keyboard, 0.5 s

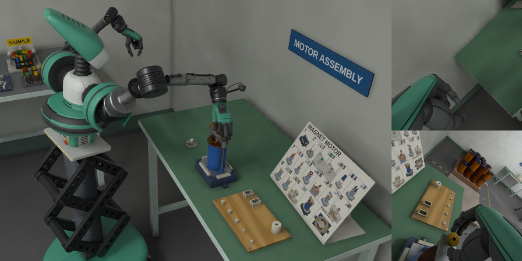R 146 925 1398, -1 100 -1, 22 -1 -97, 27, tips 12 23 124, 23 64 124, 6 66 124, -10 43 56, -22 41 51. L -276 823 1971, -1 100 0, -97 -1 -26, 8, tips 15 -31 124, 15 -63 126, 7 -44 74, -10 -40 66, -22 -39 59. Base. Camera 1161, 2 54 84, 100 -3 0

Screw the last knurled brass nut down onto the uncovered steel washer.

R> w5 i1 q58 j1 thumb 2 2 0 index 0 2 1 middle 0 1 1 ring 0 -2 6 little -1 0 3 L> x1
